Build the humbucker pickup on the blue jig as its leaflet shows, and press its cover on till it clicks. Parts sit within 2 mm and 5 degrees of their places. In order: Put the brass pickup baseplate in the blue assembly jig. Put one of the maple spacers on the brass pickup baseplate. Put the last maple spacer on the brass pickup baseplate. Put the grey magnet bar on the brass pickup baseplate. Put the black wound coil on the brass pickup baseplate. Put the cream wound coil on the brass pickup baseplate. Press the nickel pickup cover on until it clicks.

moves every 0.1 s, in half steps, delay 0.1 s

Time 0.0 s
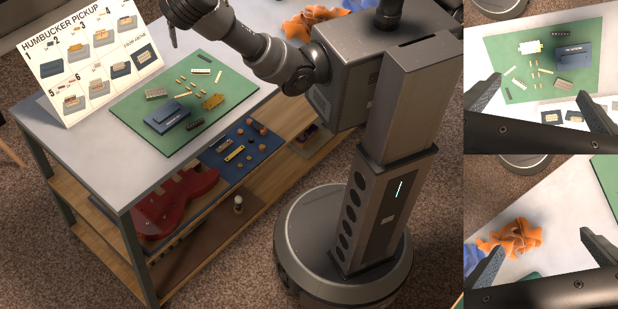C551 R548755626500600500408500460110e613667602 L466755561500600500408500460110e472676497

hold
B500500502
B500500508
B500500516
B500500524
B500500533
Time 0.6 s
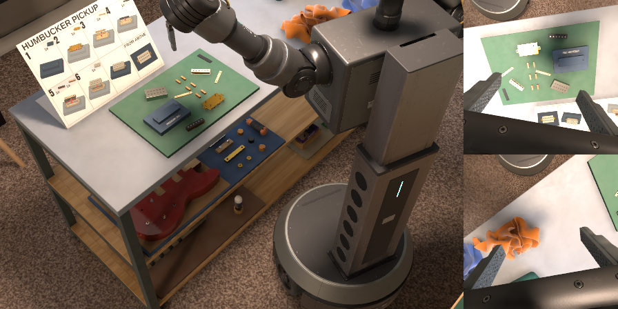C551 R545755624500600500410500457110e611667603 L465755557500600500410500457110e473676495

L498500497 B500500540
R499500498 B500500546
L501500497 B500500552
R499500498 B500500559
B500500565
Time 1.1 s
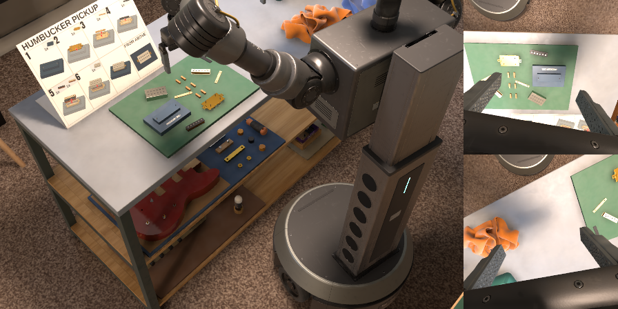C551 R528755613500600500418500442110e598668603 L462755533500600500418500442110e479676475

B500500570
B500500573
B500500576
L502498499 B500500580
R502498499 B500500581
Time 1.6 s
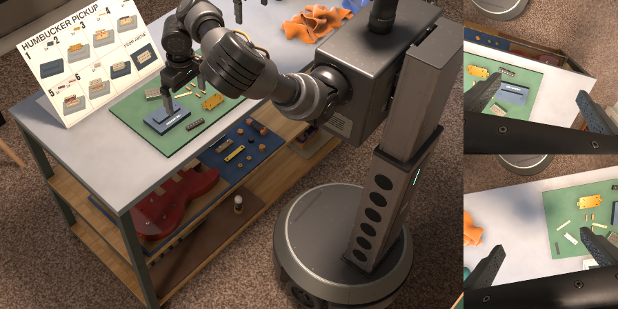C551 R507756590500600500437500422110e578668600 L465755495500600500437500422110e497676444

B500500584
B500500584
B500500582
R500500500 B500500581
B500500579
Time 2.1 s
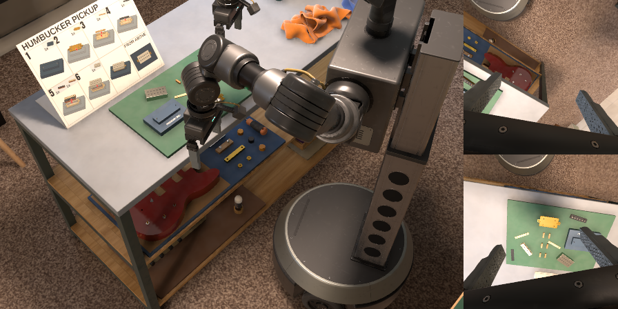C551 R491755557500600500464500407110e556668589 L481755454500600500464500407110e527676416

B500500577
B500500573
R501500502 B500500570
B500500564
B500500558
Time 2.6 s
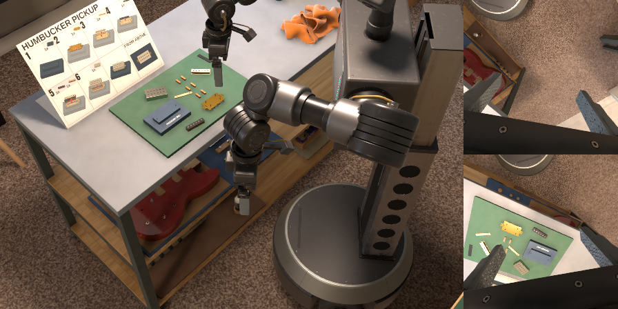C551 R487755526500600500492500400110e539668573 L506755423500600500492500400110e561676399

L499500503 B500500553
B500500546
R499500503 B500500539
B500500532
B500500524
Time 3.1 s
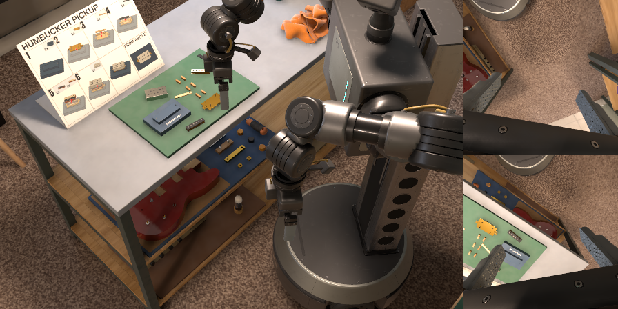C551 R488755505500600500510500400110e531668561 L525755408500600500510500400110e586676394

L497498504 B500500516
R499500503 B500500508
L497500502
L498500501
hold
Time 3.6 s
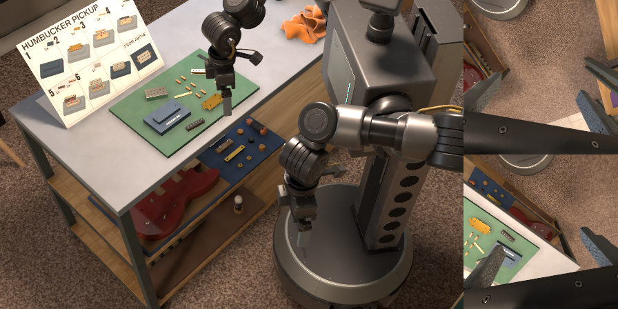C551 R489755501500600500514500401110e530668557 L530755405500600500514500401110e592676393

hold
R501500502500502500460
R498504513500512500460
R494512526500528500460
R489532550500556500460e461510545
R486552570500580500463e439518564
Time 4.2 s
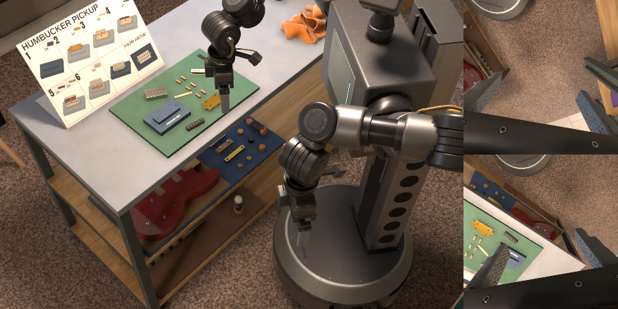C551 R489756503500600500508500400096e528667559 L530755405500600500514500401110e592676393

R482570586500594500500e433526572
R480580591500600500500e435532573
R483584592500604500500e429546578
R483584592500606500500e425558583
R483584592500604500500
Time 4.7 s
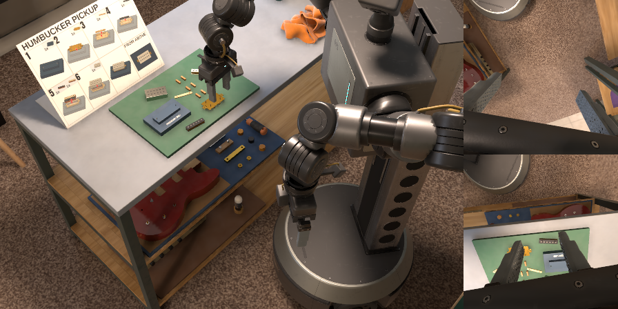C551 R485772521500600500439500421052e512675577 L529755405500600500514500401110e592676393

R480584591500604500500e436570582
R480584591502604499500e443574582
R482584590502604499500e448584584
R482584590501604502500e457586588
R483584589501600502500e468584582
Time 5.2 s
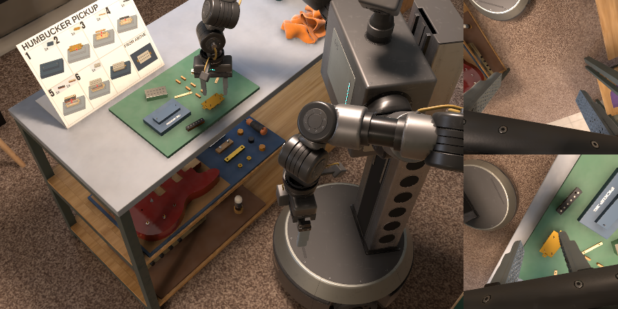C551 R480793544501600500400501500052e496693598 L530755405500600500514500401110e592676393

R486580577500586500500e474584572
R489576559500566500500e478578556
R493556533501538502500e484556529
R499536514503518501500
R501516502
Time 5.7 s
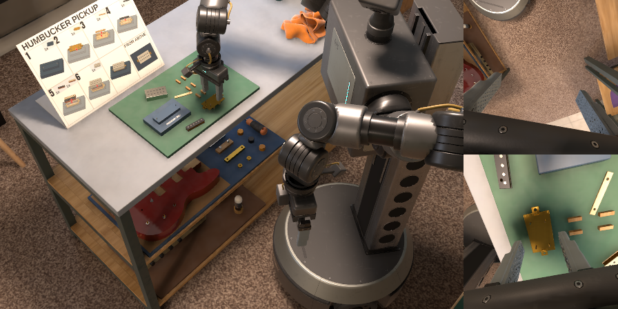C551 R476814563500600500427500568052e490712614 L529755405500600500514500401110e592676393

hold
hold
hold
R500506496
R501510493
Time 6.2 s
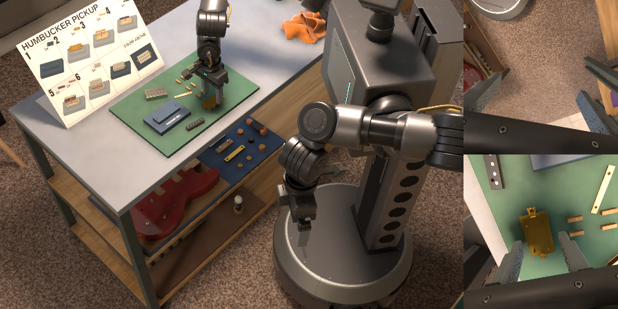C551 R476816564500600501428500570052e489714614 L530755405500600500514500401110e592676393

R501514493
R499514498
R500516500
R500516500
R500514500
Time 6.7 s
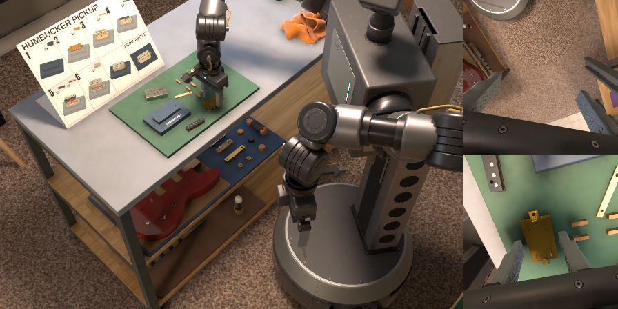C551 R476820563500600501428500570052e488716613 L530755405500600500514500401110e592676393

R500508500
hold
hold
R500500500498500501484
hold
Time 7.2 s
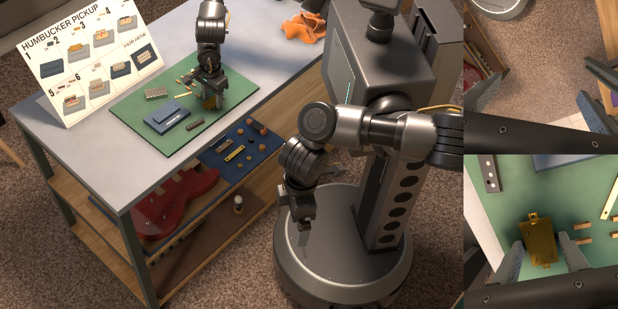C551 R476821563500600500428500570052e487718612 L530755405500600500514500401110e592676393

hold
hold
hold
hold
R499500503500500500493
R499500503500500500504
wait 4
R497484502
